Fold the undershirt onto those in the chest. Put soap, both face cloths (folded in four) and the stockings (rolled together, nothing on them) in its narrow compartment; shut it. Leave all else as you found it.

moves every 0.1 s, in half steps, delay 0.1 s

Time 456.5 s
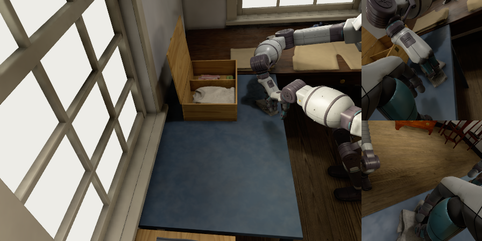C542 R596782580493599514545516412004t522546652i530570654m506571654e641745687 L598766539500600500535500406051t521477653i530406654m505407654e665696419

Ri500501500
hold
hold
hold
Rt500499500
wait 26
R498498498511500506500t500498501i500503501m500502501
R498496498525500513500t500488502i500513502m500513502
R499494496532500515500t500475501i500525502m500526501
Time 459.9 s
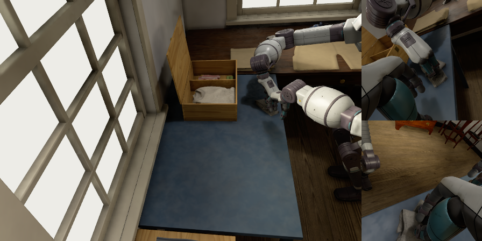C542 R595782581492598516545518412008t521543653i530571654m506572654e641744687 L598766539500600500535500406051t521477653i530406654m505407654e665696419

R502496498530500516500t500471500i500527500m500529499
R502496500528500514500t500478499i500523499m500524498e476460475
R502498500523502513500i500520498m501518498
R500498500516502509500i500517498m501513499
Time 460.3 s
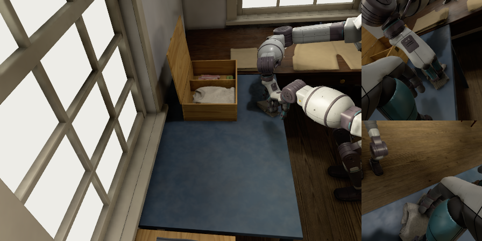C542 R595781581482592536541540418061t521516654i530596655m506599654e635736681 L598766539500600500535500406051t521477653i530406654m505407654e665696419

R498502502509500504500i500513498m501510500
R497504507504500499500i500511499
R495504507500502498500m500504501
R496504509495502497500i500506500m500502501
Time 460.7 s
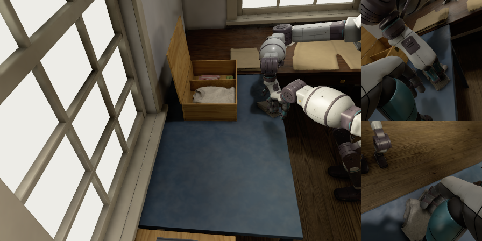C542 R595779582478588543539548421077t521511653i530608653m506609653e634733679 L598766539500600500535500406051t521477653i530406654m505407654e665696419

R496504509493502495500i500504500m500500501
R496506511489500494500i500502501m499499502
R494504511489500494500i500500501m499497502
R494504511489502494500i500499501m500497501
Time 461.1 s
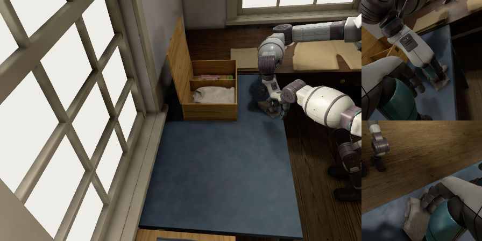C542 R594779583481591538540542419079t521511653i530611653m506610654e635734682 L598766539500600500535500406051t521477653i530406654m505407654e665696419

R494504510490502494500i500498501m500496500
R496504509490502494500i500497501m500496500
R494502511489502494500i500496500
R495504513487502495500i500496500m500497500
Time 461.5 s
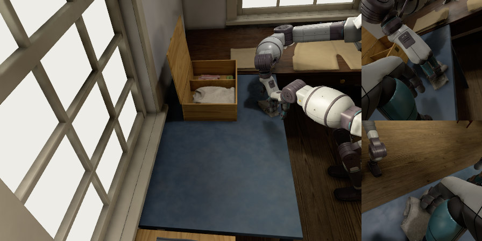C542 R594780584485594531540534415076t521511653i530609655m506607655e638737685 L598766539500600500535500406051t521477653i530406654m505407654e665696419

R495504513486502493500
R494506511484500491500i500498500
R492506512479500490500
R493508514475502489500
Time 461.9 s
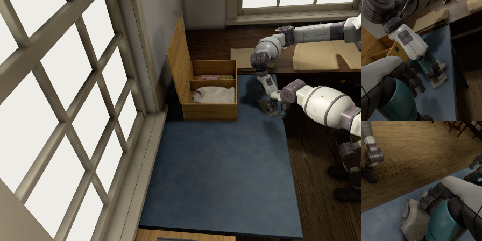C542 R593780586490597522541524412073t521511653i530605655m506604655e641741689 L598766539500600500535500406051t521477653i530406654m505407654e665696419

R493510516473502488500m500501500
R495512513473502488500e528532523
R496514511473502488500e527532519
R497512507475502487500e523532513
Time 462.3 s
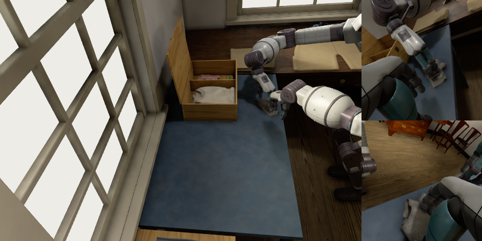C542 R592782588498600503542504409073t521511653i530605655m506605655e647747693 L598766539500600500535500406051t521477653i530406654m505407654e665696419

R499512504477500489500
hold
R498504500496500499500
hold
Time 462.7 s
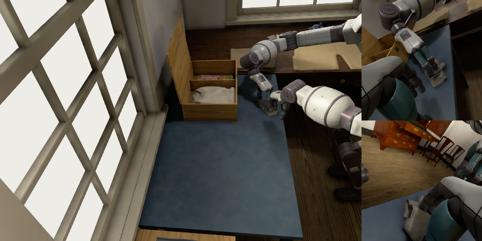C542 R592784589505599488541487410073t521511653i530604655m506605655e651753695 L598766539500600500535500406051t521477653i530406654m505407654e665696419

R500500500
hold
Rt500503500i500497500m500496500
R498500502498500498500t500507500i500493500m500493500
Rt500510500i500490500m500490500
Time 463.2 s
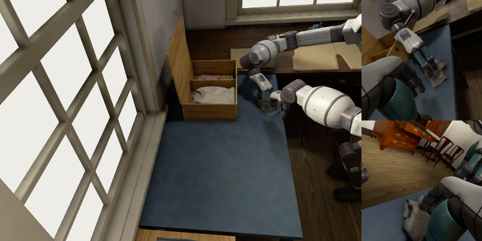C542 R592784589505599488541487410070t521512653i530603655m506603655e651753695 L598766539500600500535500406051t521477653i530406654m505407654e665696419

R499502504498500498500t500511500i500489500m500489500
R499500504498500498500t500510500i500489500m500488500
R499500504495500497500t500509500i500489500m500488500
R499500504t500509500i500488500m500488500
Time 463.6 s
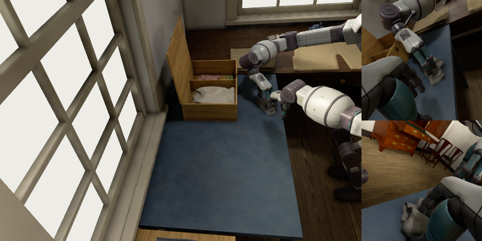C542 R591784590506599486541485410045t521524653i530590655m506590655e651754696 L598766539500600500535500406051t521477653i530406654m505407654e665696419

R499502504496500499500t500510500i500494500m500494500
R497500505496500499500t500509500i500494500m500495500
Rt501508498i500493498m500495498
R497500503498500498500t502516495i500485496m501491497
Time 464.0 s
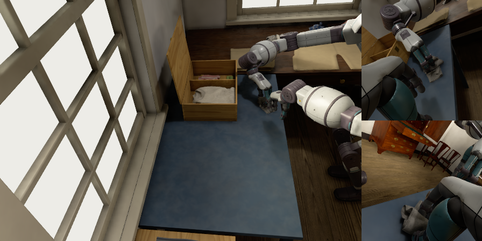C542 R591784590507598483541481411026t521534654i530582655m506581655e652755696 L598766539500600500535500406051t521477653i530406654m505407654e665696419

R498500502495500497500t502519494i500484495m501489497
R499500504t501513496i500489497m500493498
R499502504495500497500t501508498i500493498m500496499
R497502505496500499500t500505499i500494499m500498500
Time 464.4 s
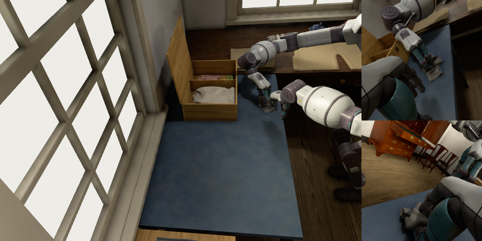C542 R591784591509598481540479411012t522541651i530574653m506574653e653756696 L598766539500600500535500406051t521477653i530406654m505407654e665696419

R497502505495500497500t500502500i500496499m500499500
R499500504495500497500t500501500i500497500m500499500
R498500502495500497500t500500501
R498500502496500499500t500499500i500498500m500499500
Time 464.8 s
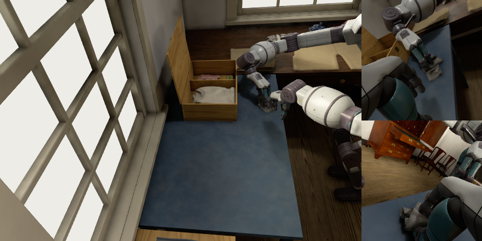C542 R591784592510597477540475412014t522540652i530574654m506574654e653757696 L598766539500600500535500406051t521477653i530406654m505407654e665696419

hold
hold
Rt500501500
Rt500500501i500499500m500499500
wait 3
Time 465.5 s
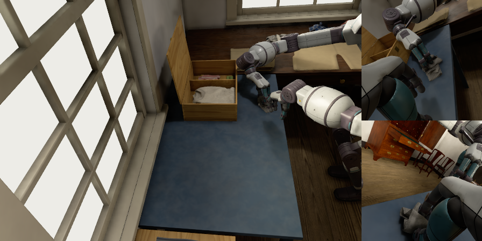C542 R590784592511596476540473412018t521536654i530574655m506574654e654758696 L598766539500600500535500406051t521477653i530406654m505407654e665696419

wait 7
R500498498504500501500
R501494496509502504500
R502490491516502509500
R504488491523500511500m500499500
R504486489527500512500e474454495
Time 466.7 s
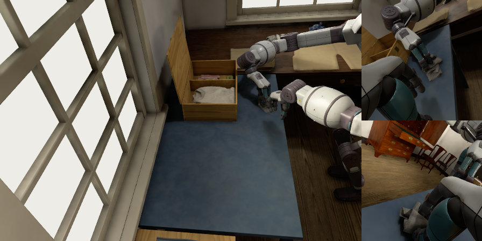C542 R590783591508598481540479410018t521536654i530574655m506574654e653755696 L598766539500600500535500406051t521477653i530406654m505407654e665696419

R505486487530502514500
R505486485532502513500m500499500
R507488484532502513500
R505488485532502513500i500498500
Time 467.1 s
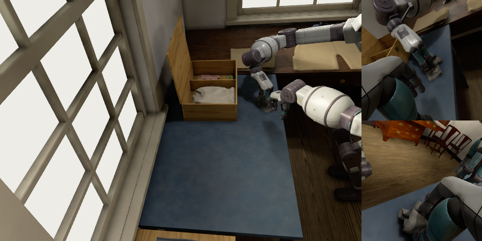C542 R591781590499600502540502408017t521536654i530574655m506573655e647747695 L598766539500600500535500406051t521477653i530406654m505407654e665696419

R505492485532502513500m500499500
R504492483532500513500t500502500
R504494483532500513500
R506494482532502513500m500499500
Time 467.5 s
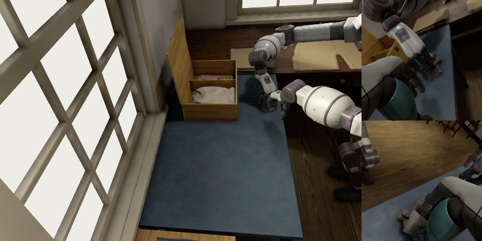C542 R591779588490597524537526411017t521536654i530573655m506573655e641739689 L598766539500600500535500406051t521477653i530406654m505407654e665696419

R506496482532502513500t500503500i500498500m500498500
R505496485527502512500
R505498487523502509500e476468466
R504500491518502506500t501504499i500497499m500498499
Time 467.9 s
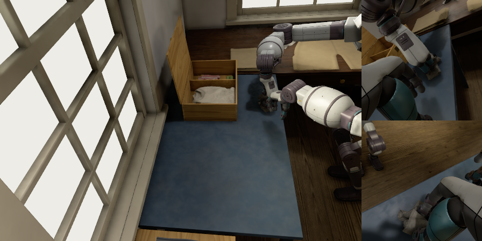C542 R592778585482588544533547418015t521537654i530573655m506572655e634732681 L598766539500600500535500406051t521477653i530406654m505407654e665696419

R503500493513500505500
R501500496
Rm500498500
hold
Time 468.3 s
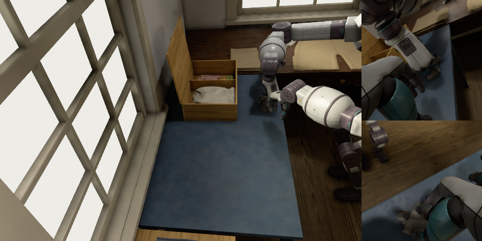C542 R593777584480583552530556423013t521538654i530572655m506571654e632728677 L598766539500600500535500406051t521477653i530406654m505407654e665696419

hold
hold
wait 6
R500504500507500503500
R500510500513500505500
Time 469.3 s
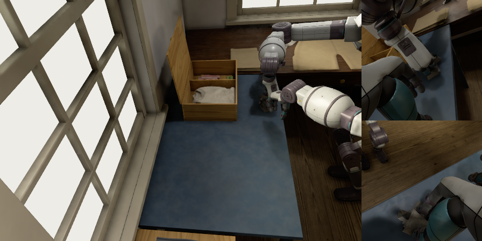C542 R593778584479582553530557423012t521538654i530572655m506570655e631728677 L598766539500600500535500406051t521477653i530406654m505407654e665696419

R502512498516502507500
R501512496511502506500
R502510491505502503500
R504508489498502498500
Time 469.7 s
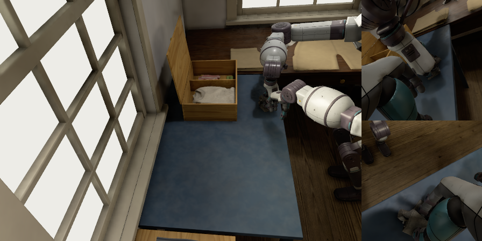C542 R592779583477577560527564428012t521538654i530572655m506570655e630727674 L598766539500600500535500406051t521477653i530406654m505407654e665696419

R504506489491502496500
R504504489484502493500
R502502491475504491500
R501502496469504488500
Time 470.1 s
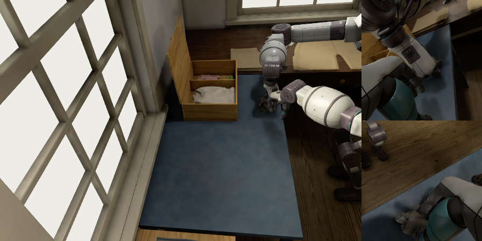C542 R593781581481582554528557423012t521538654i530572655m506570655e630729674 L598766539500600500535500406051t521477653i530406654m505407654e665696419

R500504500464502487500
R498504502462500488500
R499502504462500488500
R497500507464500485500e534538542
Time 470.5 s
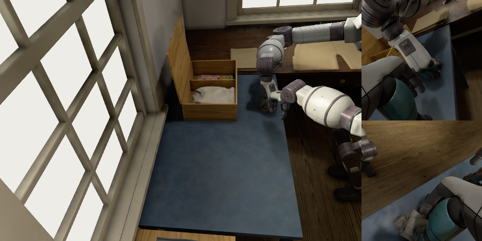C542 R594782580488594532531535411012t521538654i530572655m506570655e636737681 L598766539500600500535500406051t521477653i530406654m505407654e665696419

R497502507468502487500
R497502505474502492500
R498502502485500495500
hold
